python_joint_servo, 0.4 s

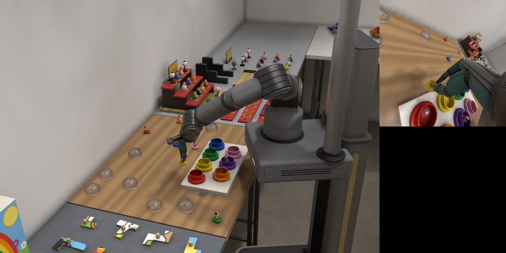R joints -74 58 -64 125 27 32 77, 408 -18 92, 0 0 -100, 20 -98 0, 4, tips 12 27 104, 14 50 106, 6 37 59. Torso joints 553. Base. Camera 418 1363 936, -2 -89 -46, -100 4 -3
arm.servo_j([-1.289, 1.014, -1.122, 2.175, 0.464, 0.560, 1.343])
arm.gripper.move(0.004)
arm.move_thumb(0.012, 0.027, 0.104)
arm.move_index(0.014, 0.050, 0.106)
arm.move_middle(0.006, 0.037, 0.059)
torso.move(0.553)
base.move(0.000, 0.000, 0.000)

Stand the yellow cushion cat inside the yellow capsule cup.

arm.servo_j([-1.377, 0.968, -1.154, 2.410, 0.514, 0.536, 1.425])
arm.gripper.move(0.000)
arm.move_thumb(0.013, 0.030, 0.103)
arm.move_index(0.013, 0.046, 0.105)
arm.move_middle(0.005, 0.037, 0.059)
